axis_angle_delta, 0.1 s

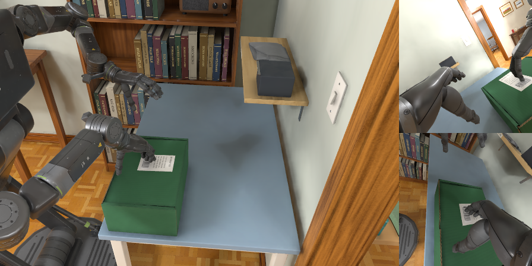R 397 -13 919, -10 -4 -99, 58 81 -9, 90, tips 15 -5 124, 21 99 125, 4 99 126, -13 100 122, -28 99 105. L 397 214 1001, 54 -26 -80, -79 17 -59, 96, tips 15 12 123, 21 -105 124, 4 -106 125, -13 -107 122, -27 -101 104. Base. Camera 653 -725 1623, -5 78 -62, 100 8 1

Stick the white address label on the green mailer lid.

right position: 0.0 0.0 -0.6; gripper: 9.0; thumb: 0.0 0.0 0.0; index: 0.0 0.0 0.0; middle: 0.0 0.0 0.0; ring: 0.0 0.0 0.0; little: 0.0 0.0 0.0
left position: 0.0 0.0 0.0; thumb: 0.0 0.0 0.0; index: 0.0 0.0 0.0; middle: 0.0 0.0 0.0; ring: 0.0 0.0 0.0; little: -0.1 -0.3 -0.2
base: 0.0 0.0 0.0
